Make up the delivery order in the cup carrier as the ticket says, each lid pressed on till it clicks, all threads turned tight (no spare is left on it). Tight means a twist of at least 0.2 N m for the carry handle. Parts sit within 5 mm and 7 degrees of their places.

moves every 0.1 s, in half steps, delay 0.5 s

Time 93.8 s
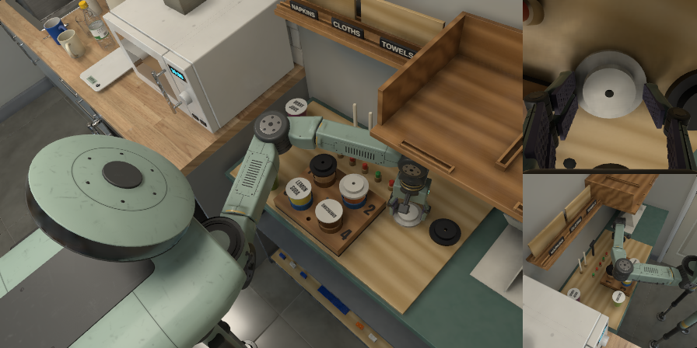C552 R549772403500600500588500453069e465708438

hold
hold
hold
R500494500
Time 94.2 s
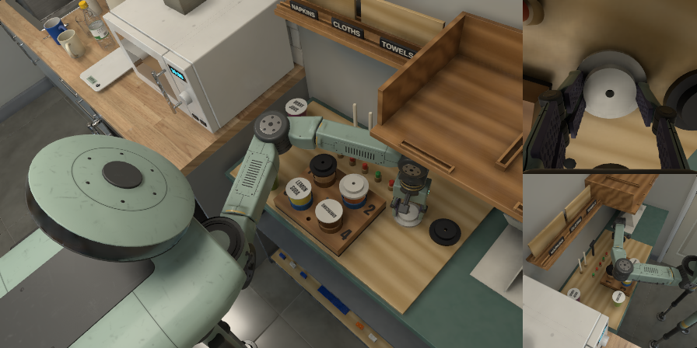C552 R549772403500600500588500453053e465708438

R498484498
R483464492502498498500
R466444480503498494500
R442432466507496489500
R425434460509494489500
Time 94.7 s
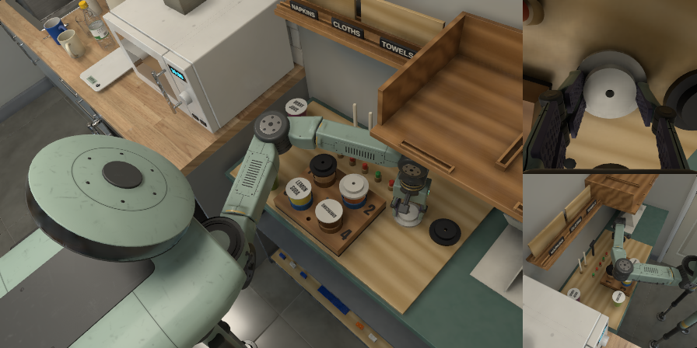C552 R549772403500600500588500453053e465708438

R417438461509494489500
R414438467507494489500
R407436478503494494500
R405436495502494498500
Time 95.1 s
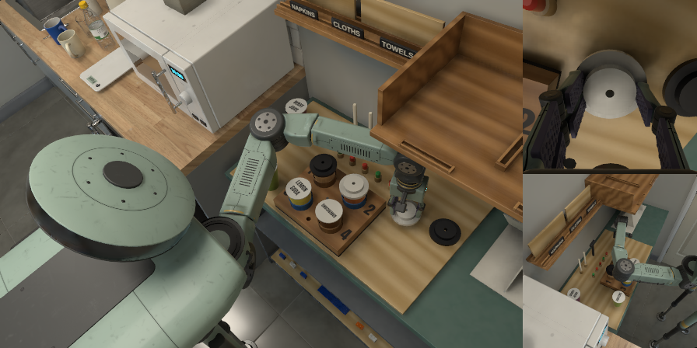C552 R546765401503600501589498454053e462704438

R405440513498496502500
R405446529495498507500
R406456543493498511500
R406464555491498511500
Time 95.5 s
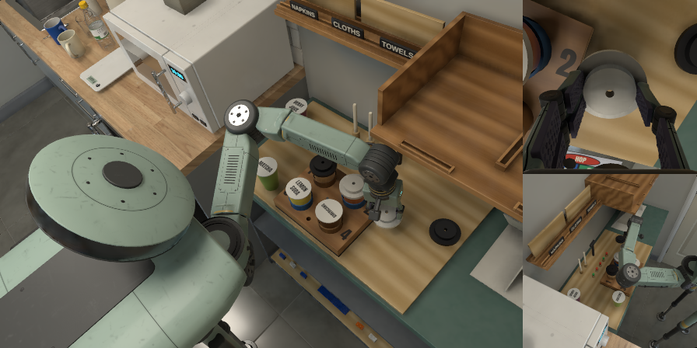C552 R529751394512599508590493457053e447694439

R404472563493500511500
R405478567493500511500e390506472
R407482567493500511500e393492460
R411486566495500511500e398480449
